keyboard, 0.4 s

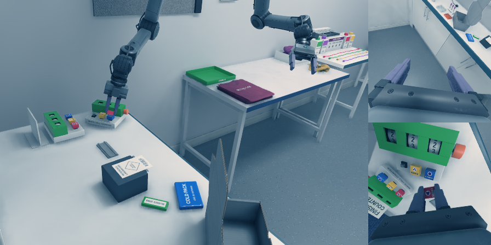R -273 595 1124, -24 96 -17, 96 26 13, 25. L 592 394 1298, -9 63 -77, -99 -10 3, 94. Base. Camera 1613, 4 49 87, 100 -8 0

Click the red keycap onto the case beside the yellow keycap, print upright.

R> a21 r3 w8 k7 e24 l10 x25
